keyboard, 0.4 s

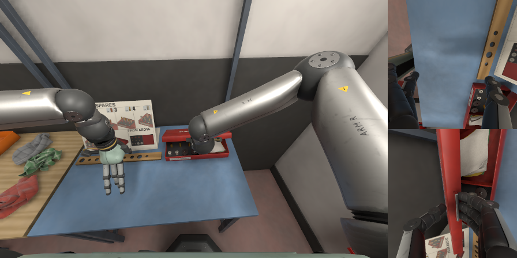R 18 499 439, -6 69 72, 6 72 -69, 21, tips 0 -21 143, 23 18 146, 0 18 146, -23 18 146. L -283 486 264, -1 100 0, -9 0 100, 126, tips 0 76 145, 23 -102 129, 0 -74 146, -23 -102 129. Base. Head 0 45. Camera 669, 0 71 70, 100 0 0

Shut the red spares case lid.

R> d1 f18 s14 i6 x4 thumb 0 1 0 index 0 -1 0 middle 0 -1 0 ring 0 -1 0
